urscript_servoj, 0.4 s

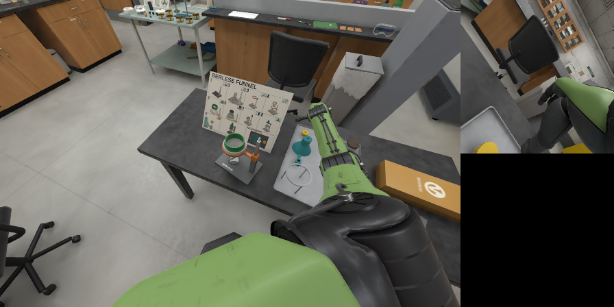R joints 27 45 52 -41 22, 547 -681 82, 1 -47 -88, 80 -52 28, 52, tips 15 1 125, 15 92 126, 6 44 74, -10 40 66. Torso joints 684. Base. Camera 117 -26 667, 53 -20 -83, -35 -94 0
servoj([0.4658, 0.7770, 0.9108, -0.7108, 0.3795])
rq_move(116)
set_thumb([0.015, 0.001, 0.125])
set_index([0.015, 0.092, 0.126])
set_middle([0.006, 0.044, 0.074])
set_ring([-0.010, 0.040, 0.066])
set_torso([0.684])
set_base([0.000, 0.000, 0.0000])

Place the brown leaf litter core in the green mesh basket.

servoj([0.4918, 0.8057, 0.8505, -0.7883, 0.6372])
rq_move(115)
set_thumb([0.015, 0.000, 0.125])
set_index([0.015, 0.093, 0.126])
set_middle([0.006, 0.043, 0.075])
set_base([0.000, 0.000, -0.0002])
